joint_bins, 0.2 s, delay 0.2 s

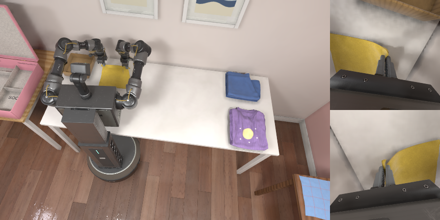R joints 114 14 -127 92 -58 19 81, 575 -161 880, 4 -1 -100, -100 8 -4, 6. L joints 112 -2 -127 77 -57 27 76, 594 49 880, 4 0 -100, 100 -9 4, 4. Torso joints 642. Base. Camera -659 -468 2344, 48 -2 -88, 2 -100 4

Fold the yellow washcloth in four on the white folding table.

122 125 126 114 131 125 119 16 116 125 134 105 118 123 112 0 128 128 128 128
